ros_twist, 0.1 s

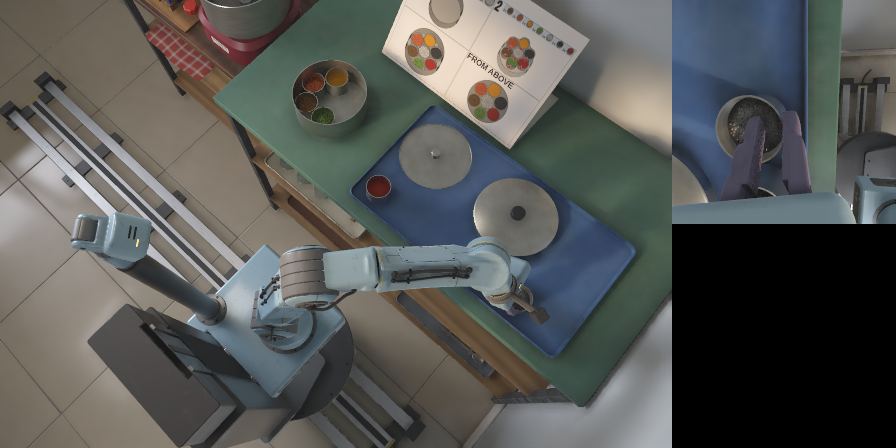R 403 -400 49, 9 -50 -86, -98 -18 0, 17. Base. Camera 54 -316 1166, 20 27 -94, 69 -73 -6

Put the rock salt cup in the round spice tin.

twist: {linear: {x: 0.005, y: -0.003, z: -0.002}, angular: {x: 0.00, y: 0.00, z: 0.00}}
gripper: {position: 0.000}
cmd_vel: {linear: {x: 0.000, y: 0.000}, angular: {z: 0.00}}
